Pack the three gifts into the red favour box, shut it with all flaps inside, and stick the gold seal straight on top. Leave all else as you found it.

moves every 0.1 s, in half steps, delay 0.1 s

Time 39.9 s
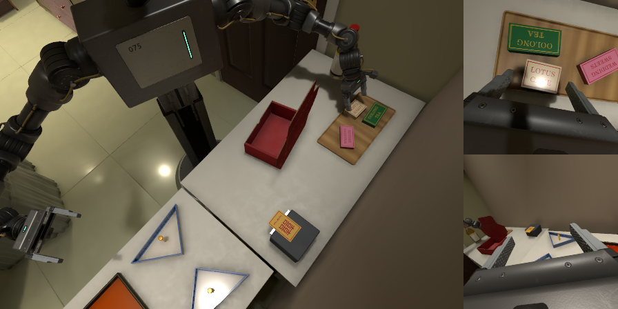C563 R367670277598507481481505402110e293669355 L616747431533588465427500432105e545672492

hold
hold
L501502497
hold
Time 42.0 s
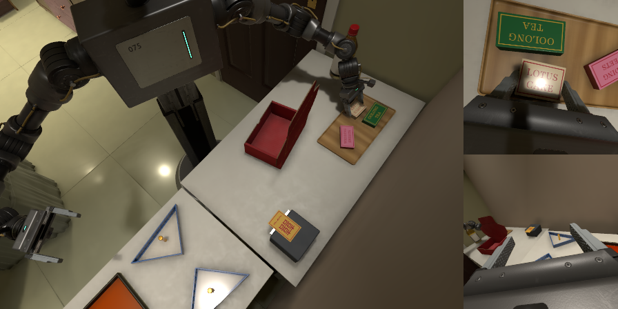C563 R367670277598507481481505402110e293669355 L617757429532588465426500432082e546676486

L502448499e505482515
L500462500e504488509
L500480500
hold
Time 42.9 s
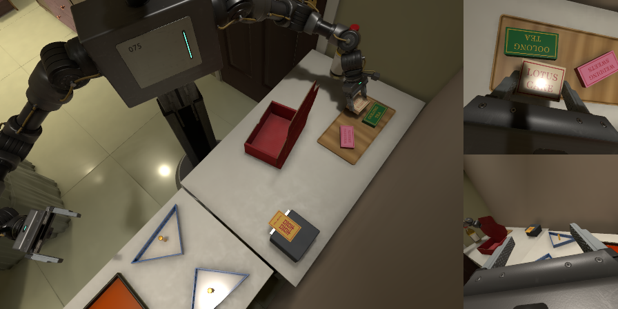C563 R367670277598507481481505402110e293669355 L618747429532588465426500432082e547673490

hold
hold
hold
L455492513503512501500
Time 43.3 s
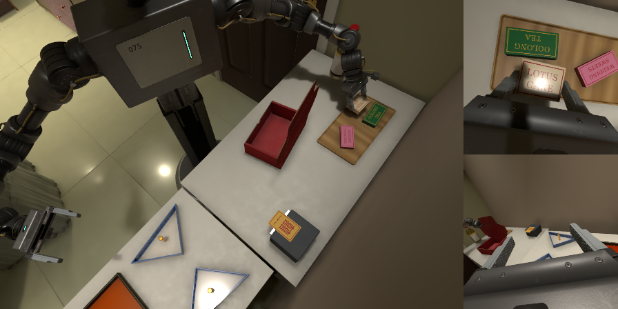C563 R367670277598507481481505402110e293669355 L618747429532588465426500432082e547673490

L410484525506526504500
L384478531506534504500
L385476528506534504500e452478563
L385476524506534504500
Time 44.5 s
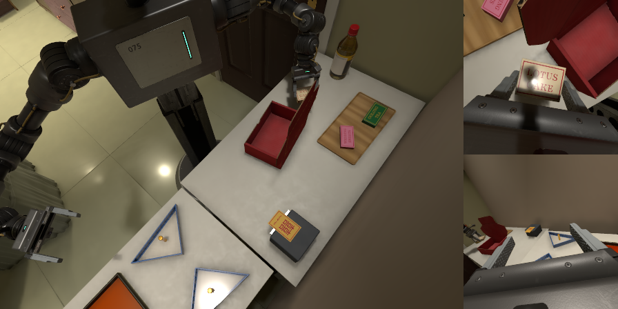C563 R367670277598507481481505402110e293669355 L557733437506592461401501487082e523664516

L404480442497534504500e538494482
L414494426497534504500e560508463
L424510414497534504500
L436530408495534503500
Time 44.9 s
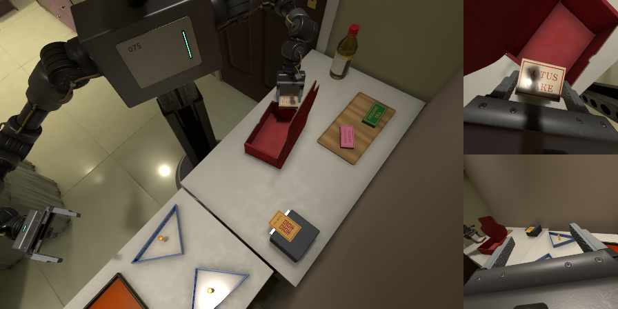C563 R367670278598507481481505402110e293669355 L535729424494591460401499514082e528663513

L447546408495534503500e547562418
L455560415495534503500
L462572425494534501500
L465582430492532502500
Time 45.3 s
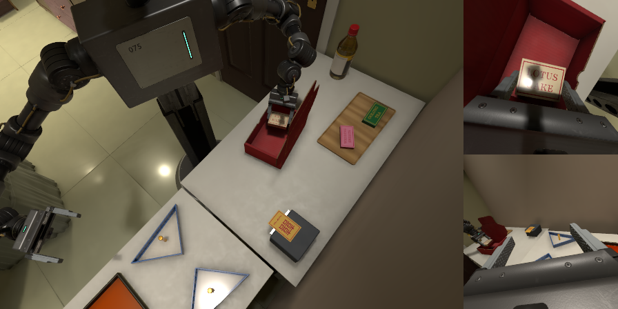C563 R367670277598507481481505402110e293669355 L524739406483590460407499537082e537675497

L468586442492530502500
L481568465494520501500
L492546488498508501515
L500520500
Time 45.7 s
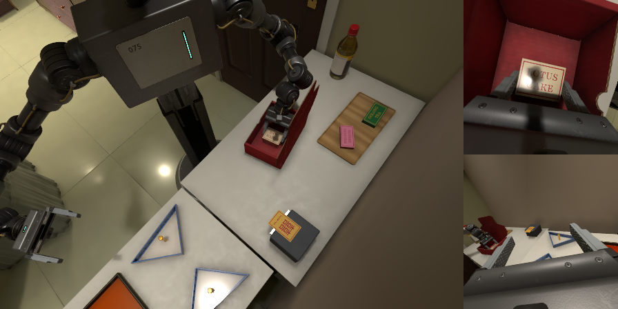C563 R367670277598507481481505402110e293669355 L519754396475588460415500553082e531689486

L501506502
hold
hold
hold
L517466527500496500500
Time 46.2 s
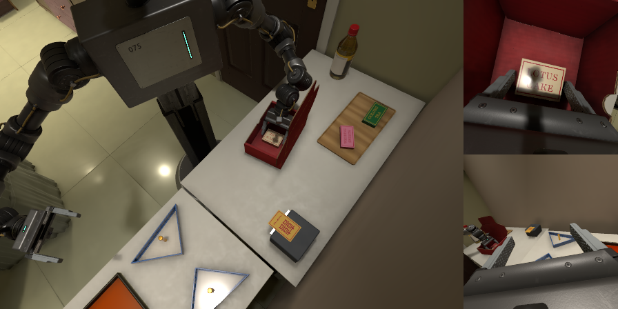C563 R367670277598507481481505402110e293669355 L519757396474588460415500553097e530690485

L537434553500492500500e528440555
L547418571500492500500e533420569
L547422575500492500481
L550430578502492499500
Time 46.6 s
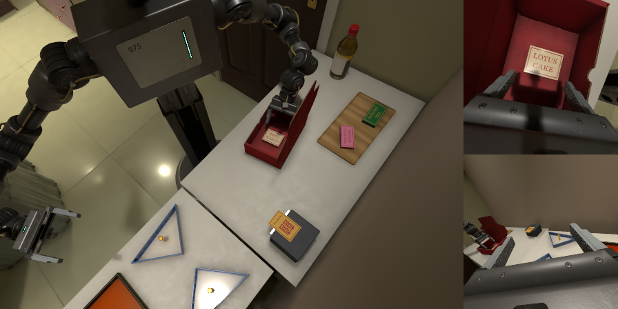C563 R367670277598507481481505402110e293669355 L525746405476588459413500549097e535680494

L551436580502490499500
L557444586500490500500
L559456591500492500500
L563474594500492500500e459452553
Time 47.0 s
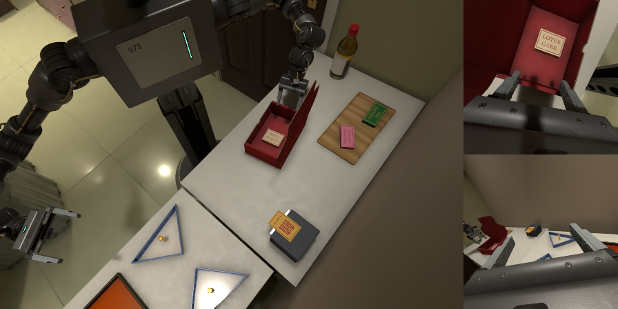C563 R367670277598507481481505402110e293669355 L537732424479588457410500543078e535662509

L569490593502490499500e449486538
L578512580502490499500e464506517
L585534562500490500500
L592552529500490500500
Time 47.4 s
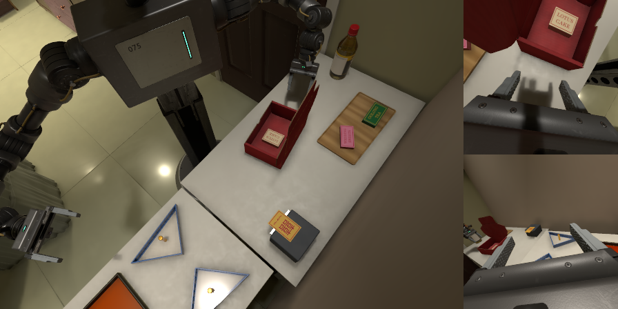C563 R367670278598507481481505402110e293669355 L552731441482588457407500537078e527657517

L593560495502490499500
L590556461502492499500
L586548439502492499500e576520433
L580536422501490497500
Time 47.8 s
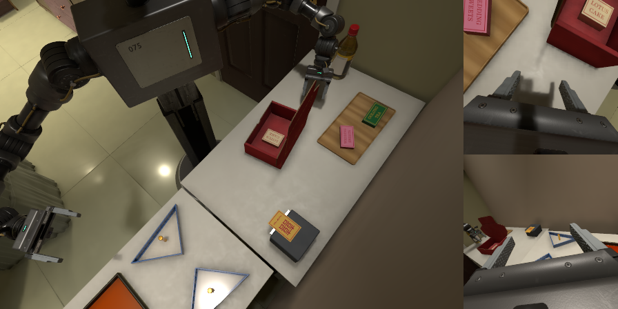C563 R367670278598507481481505402110e293669355 L568741440484588456405499532078e536661509

L574526414501490497500
L567516408500490500500
L565510405500490500500
L564506401500490500500e549524408
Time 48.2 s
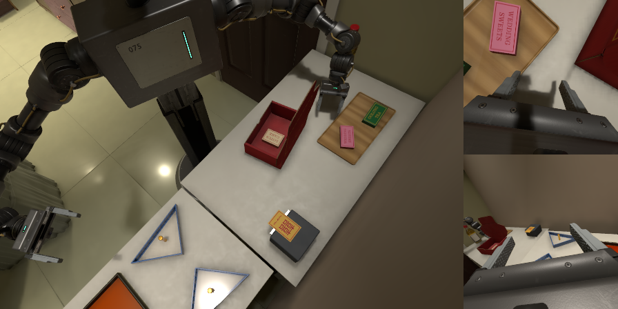C563 R367670277598507481481505402110e293669355 L585747420488588455403499525078e550665493

L564500401499492498500e543524404
L558494399499492498500e539518401
L554490403499492498500e536512403
L532492438500494500500
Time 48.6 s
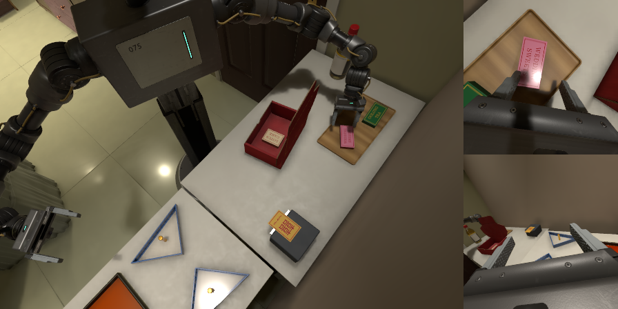C563 R367670277598507481481505402110e293669355 L597748400491588454402500519078e560669473

L513496476
hold
L499500503
hold
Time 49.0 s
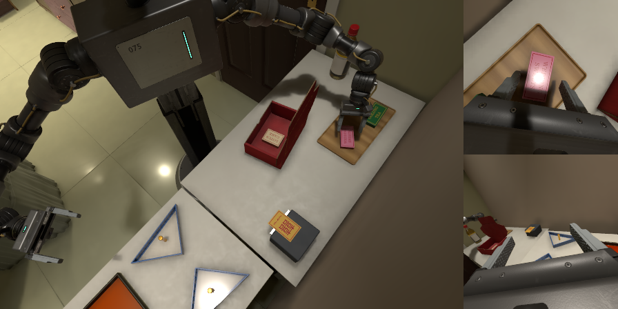C563 R367670277598507481481505402110e293669355 L600747394491588454402500517078e563670465

L500512496500500500494
L501532493499500498500
L502546490
L501546493
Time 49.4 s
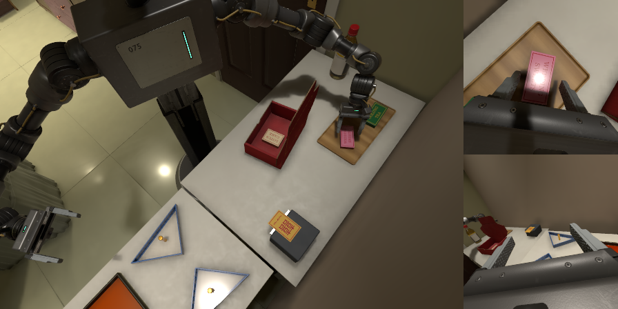C563 R367670277598507481481505402110e293669355 L600751393492588454402500518078e562671464

L500534496
L499516498
hold
hold
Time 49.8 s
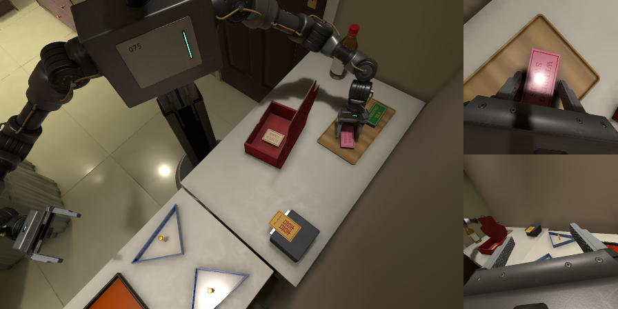C563 R367670277598507481481505402110e293669355 L600757393492588454402500517072e561674460

L500500500500498500480
hold
L500500500500500500500
hold
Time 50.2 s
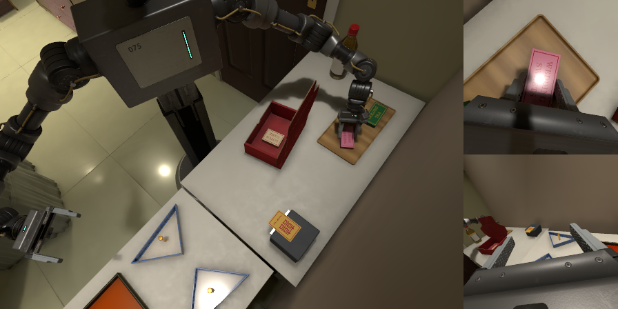C563 R367670277598507481481505402110e293669355 L600757392493588454401501517055e561674460

L500486500
L500460500500500500495
L500446500
L499452503
L498472501
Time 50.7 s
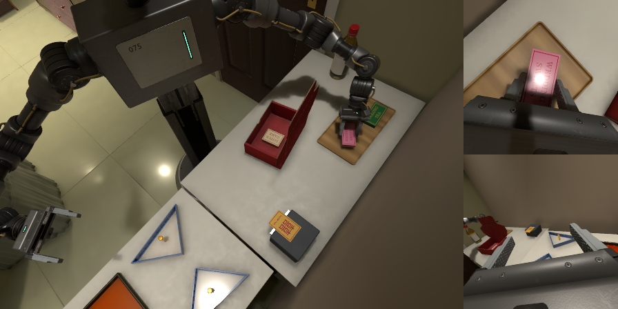C563 R367670277598507481481505402110e293669355 L600752392493588454401501517055e562671463

L500488500
hold
hold
hold
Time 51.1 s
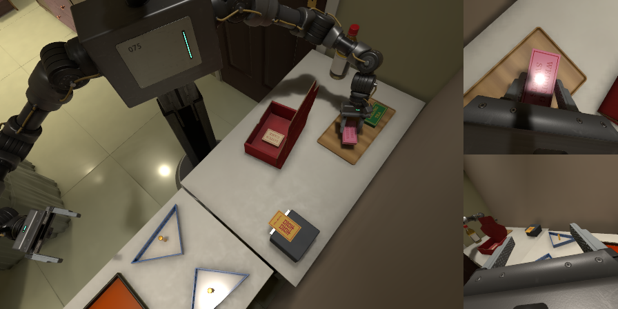C563 R367670277598507481481505402110e293669355 L600747393493588454401501517055e563669465

L491464527500504500500e497486535
L479428554500506500500e496464571
L472408571502508499500e499434591
L467410571500508500500e500420589
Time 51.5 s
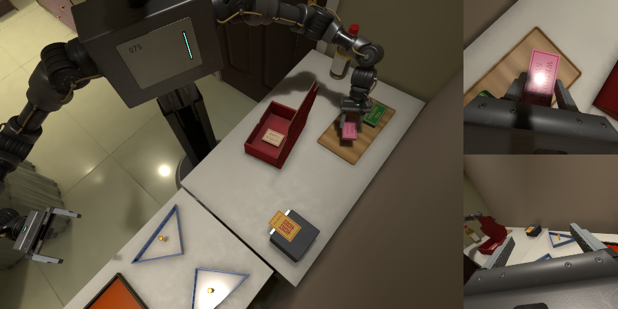C563 R367670277598507481481505402110e293669355 L599740398492588454402501519055e562666472

L464410568501508502500
L463412566501508502500e487430575
L459414564501508502500e479436572
L454414562500510500500e474446566
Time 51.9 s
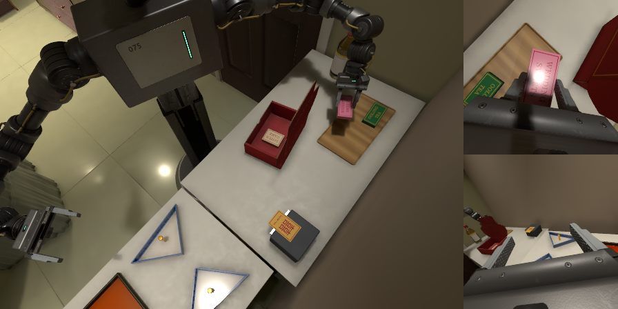C563 R367670277598507481481505402110e293669355 L592722412490589455403501524055e561652489

L448414563500510500500e465464561
L444416560500508500500e460468559
L435422555501508502500e456472556
L424430550501508502500e455480550
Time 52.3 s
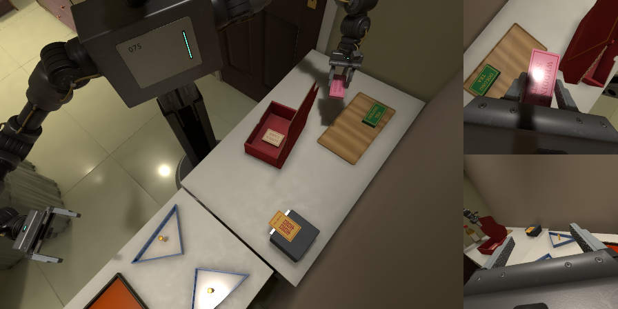C563 R367670277598507481481505402110e293669355 L582705424488589455404501529055e554643503

L409444537501508502500e450490548
L398462524501508502500e452492543
L393494502501510502500e460500532
L393524480499510503500
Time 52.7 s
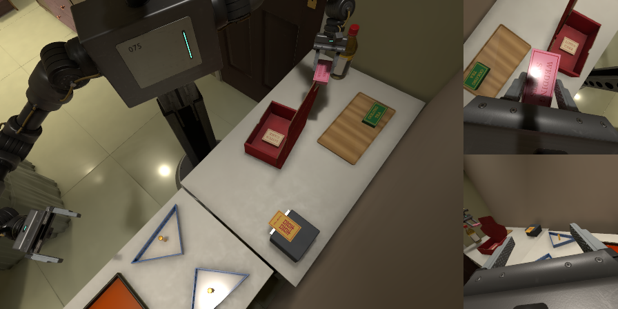C563 R367670277598507481481505402110e293669355 L568694432486589457406501534055e544640512

L405548463499508503500
L418562453498508501500
L429574448498508501500
L434578445498508501500
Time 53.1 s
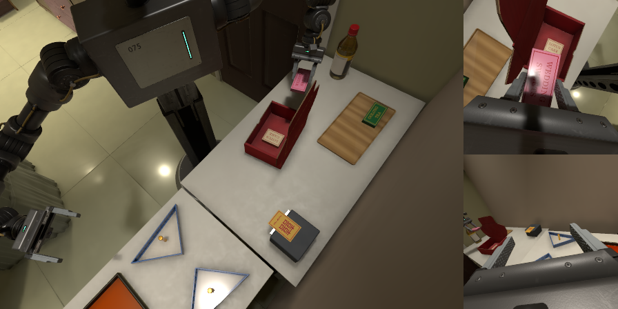C563 R367670277598507481481505402110e293669355 L547700428483589458408501539055e541645513

L440582444500508500500
L446584442500508500500
L450586442498508501500
L455588442498508501500
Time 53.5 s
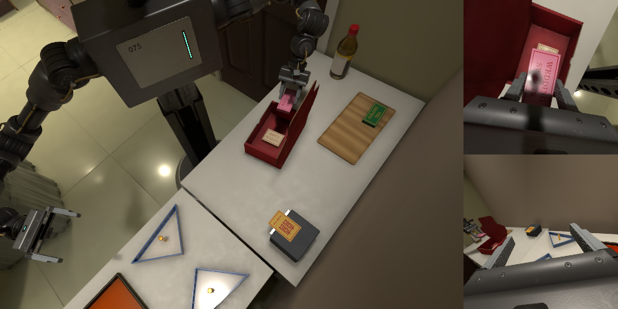C563 R367670277598507481480505402110e293669355 L533718415480589459411500545055e547655504

L457590443498506501500
L459592442500506500500
L462592443500508500500
L465588446500508500500
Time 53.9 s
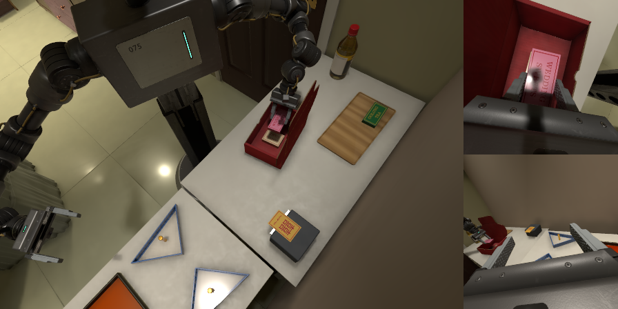C563 R367670277598507481481505402110e293669355 L524737404477589459413500549055e544673493

L479568466
L492544488500502500514
L500522500
hold
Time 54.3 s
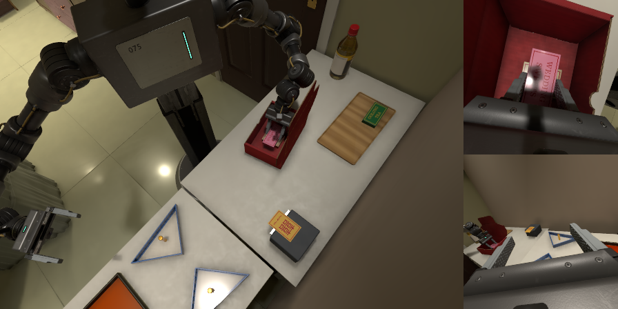C563 R367670277598507481481505402110e293669355 L519751396476589460415500553055e537685485

hold
hold
hold
L515460522500476509514e502474532
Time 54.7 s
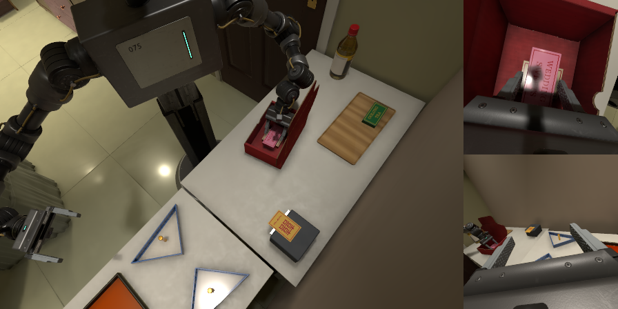C563 R367670277598507481481505402110e293669355 L519752396475588460415500553069e537686485

L530424545502452519500e509440566
L542412564503440521500e504420587
L549420570501436517500
L558432574501434511500
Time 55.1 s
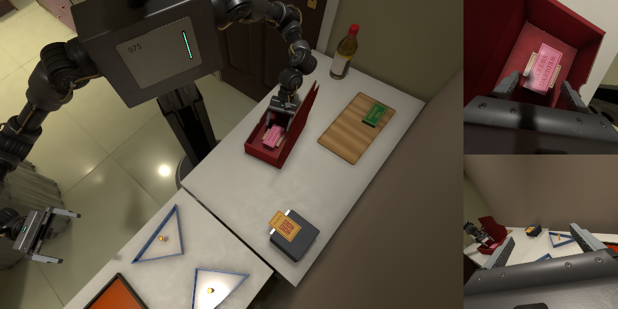C563 R367670277598507481481505402110e293669355 L525740404478587455405491528083e538676496

L566442577500434504500
L575454582502434499500e418456579
L582464585503432496500e399494557
L590478586505432493500e397530529
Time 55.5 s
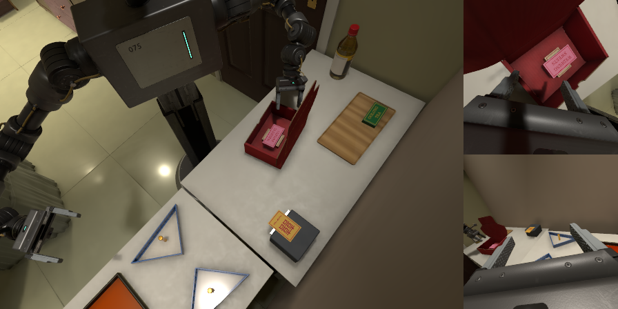C563 R367670277598507481481505402110e293669355 L536729417494586450402486488083e527662514

L595488583506432490500e418536508
L603498577510432489500e456524501
L609508570512434488500e493512495
L617516559514434487500e523514483
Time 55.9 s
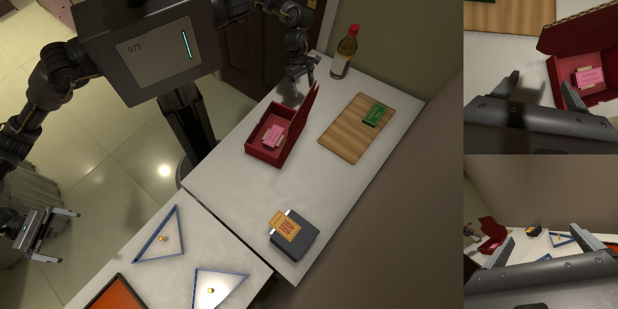C563 R367670278598507481481505402110e293669355 L554725434521587456417491444083e511667518

L618522548515434489500e553518466
L617526533517434490500
L617530517515432490500e613502440
L615532499514432493500e637494419
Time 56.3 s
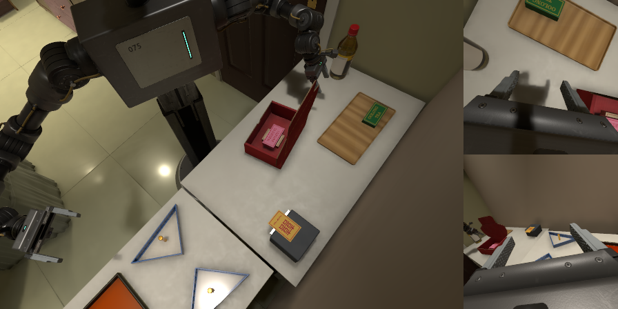C563 R367670278598507481481505402110e293669355 L580729446544588483456505410083e521670513

L611534487513434494500e652476396
L602530476511438495500e646470384
L592526474509440496500e622476375
L582522468505442496500e588496374
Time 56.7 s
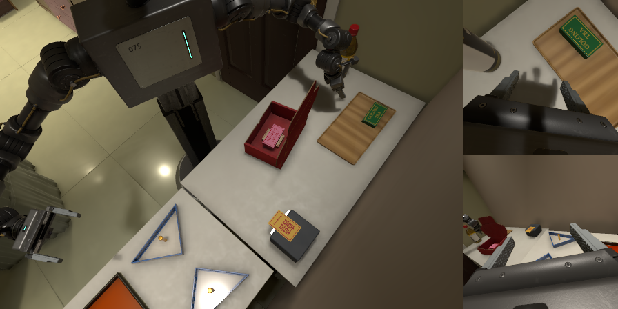C563 R367670277598507481480505402110e293669355 L602736443549586512501514401083e549667493

L577522461500444496500e555522374
L574524451496444495500
L575528440489442496500e520540366
L576530428484440494500
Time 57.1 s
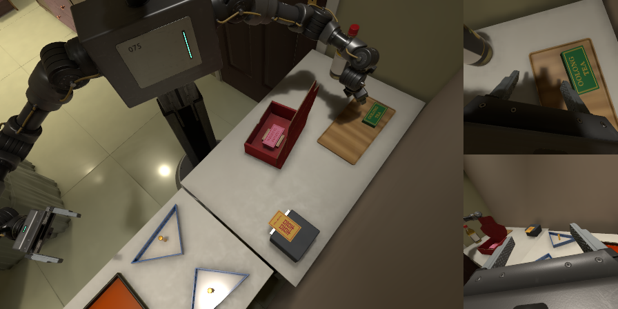C563 R367670277598507481481505402110e293669355 L619741436542585532540514410083e562669467

L575532420480440492500
L566526424481448489500
L538514453488468493500
hold
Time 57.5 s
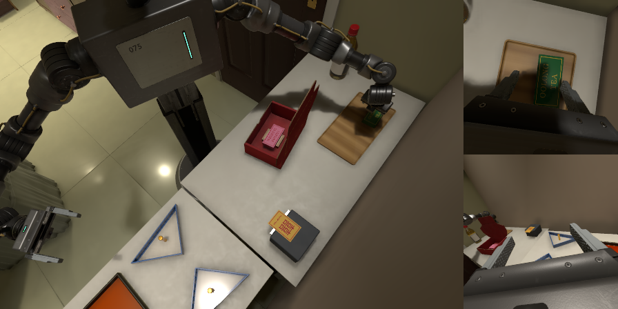C563 R367670277598507481480505402110e293669355 L634746421531587538574503433083e566670441

L501502497
L500502500499502498500
hold
L501502497500502500494
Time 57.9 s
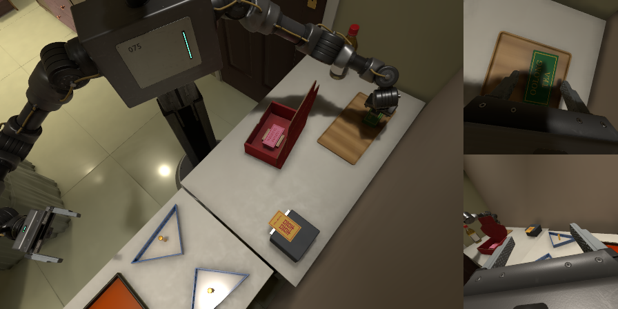C563 R367670278598507481481505402110e293669355 L636747419531587537577500437083e566670438

L504516498
L507536501
L506546504
L506546504
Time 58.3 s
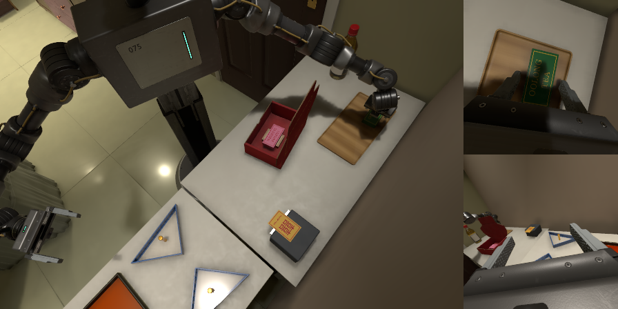C563 R367670277598507481481505402110e293669355 L637750419531587537577500436077e566670436

L504530503
L501512502
hold
L500500500500500500480
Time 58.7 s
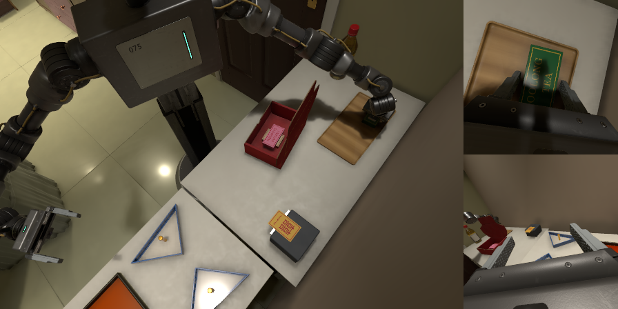C563 R367670277598507481481505402110e293669355 L638757420531587537577500436077e565671432

L500500500
hold
hold
hold
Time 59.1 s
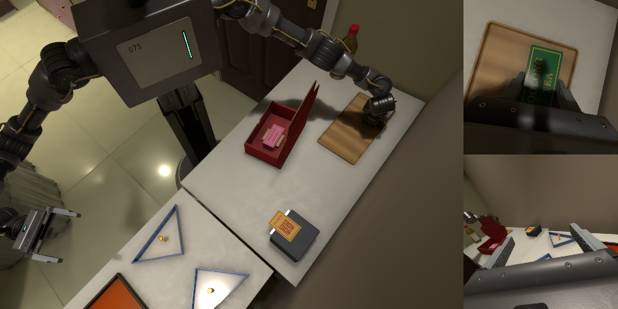C563 R367670277598507481481505402110e293669355 L638757420531587537577500436061e565671432

L500482500500500500496
L500454500
L501444502
L499456503
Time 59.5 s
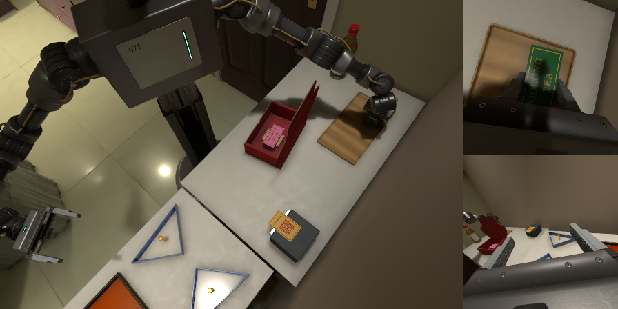C563 R367670277598507481481505402110e293669355 L638755419531587537577500436061e566670434

L498476501
L500490500500500500500
hold
hold
